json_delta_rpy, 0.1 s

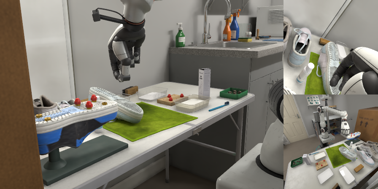R 537 167 897, 2 0 -100, 88 -47 2, 9, tips 24 45 155, 25 88 157, 9 62 105, -14 57 93, -30 56 85. Base. Camera -112 767 1072, 66 -71 -24, -74 -67 -3

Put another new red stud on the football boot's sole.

{"arm": {"position": {"x": 6.0, "y": -25.7, "z": -5.0}, "rotation": {"roll": -0.1, "pitch": 0.2, "yaw": -4.2}}}
